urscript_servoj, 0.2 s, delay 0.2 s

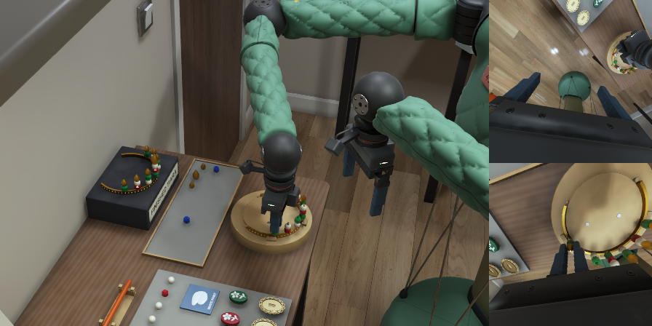R joints 84 29 -96 107 -98 83 -65, 696 9 874, 0 0 -100, -59 -81 0, 13. L joints 99 55 -85 126 -79 97 -108, 608 207 1121, 0 0 -100, 0 -100 0, 110. Torso joints 662. Base. Camera 1145 1067 1948, -26 -74 -62, -95 31 3
servoj([1.4622, 0.5057, -1.6758, 1.8756, -1.7144, 1.4461, -1.1321]) # right
rq_move(226) # right
servoj([1.7283, 0.9572, -1.4852, 2.1963, -1.3789, 1.6896, -1.8874]) # left
rq_move(0) # left
set_torso([0.662])
set_base([0.000, 0.000, 0.0000])

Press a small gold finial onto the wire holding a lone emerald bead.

servoj([1.4660, 0.5068, -1.6725, 1.8758, -1.7100, 1.4497, -1.1337]) # right
rq_move(255) # right
set_base([0.000, 0.000, 0.0001])
